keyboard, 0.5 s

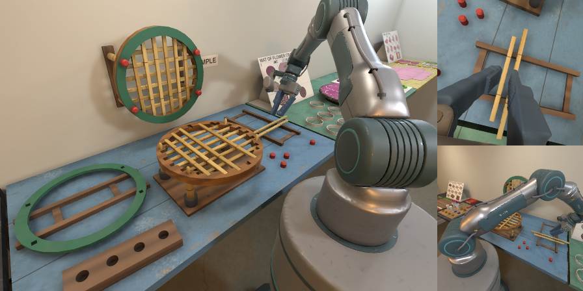R 255 424 937, -37 86 -35, -68 1 73, 18. Base. Camera 516, 0 54 84, 100 0 0

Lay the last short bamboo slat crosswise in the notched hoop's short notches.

> a1 f3 s1
